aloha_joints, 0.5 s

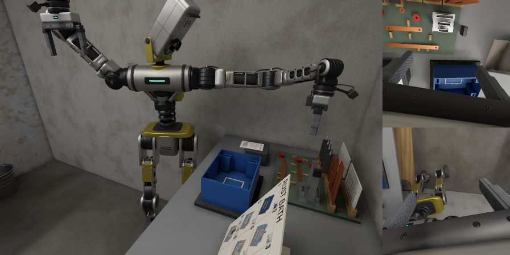R joints -9 138 49 92 -37 111 -141, 313 -255 564, 0 0 -100, 0 -100 0, 110. L joints 113 99 -93 78 -91 103 -137, 301 626 294, 12 -7 -99, 89 -44 14, 110. Torso joints 472. Base. Camera 1039 272 601, -91 -12 -39, -12 99 -2
[1.964, 1.721, -1.628, 1.355, -1.586, 1.791, -2.386, 1.00, -0.162, 2.412, 0.851, 1.600, -0.639, 1.945, -2.467, 1.00, 0.472, 0.000, 0.000, 0.000]

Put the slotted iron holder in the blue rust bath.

[1.813, 1.876, -1.573, 1.316, -1.694, 1.773, -2.490, 1.00, -0.162, 2.411, 0.850, 1.602, -0.640, 1.944, -2.467, 1.00, 0.473, 0.000, 0.000, -0.001]
